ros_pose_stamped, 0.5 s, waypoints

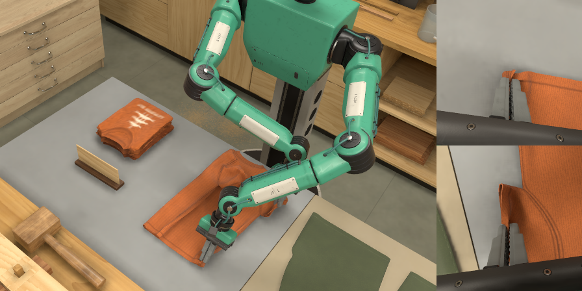R 464 242 44, 31 4 -95, -6 -100 -6, 3. L 776 169 28, 47 -3 -88, 0 -100 3, 3. Base. Camera 1434 568 1304, -60 -36 -72, -58 81 8
right_pose: {position: {x: 0.4638, y: 0.2418, z: 0.0442}, orientation: {x: -0.987, y: 0.034, z: -0.156, w: 0.024}}
right_gripper: {position: 0.0034}
left_pose: {position: {x: 0.7756, y: 0.1690, z: 0.0285}, orientation: {x: 0.969, y: 0.004, z: 0.245, w: 0.016}}
left_gripper: {position: 0.0026}
base: {forward: 0.0000, left: 0.0000, turn_left: 0.000}

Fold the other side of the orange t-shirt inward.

right_pose: {position: {x: 0.4612, y: 0.1851, z: 0.0830}, orientation: {x: -0.981, y: 0.026, z: -0.148, w: 0.119}}
right_gripper: {position: 0.0026}
left_pose: {position: {x: 0.7752, y: 0.1470, z: 0.0428}, orientation: {x: 0.968, y: -0.017, z: 0.243, w: -0.065}}
left_gripper: {position: 0.0041}
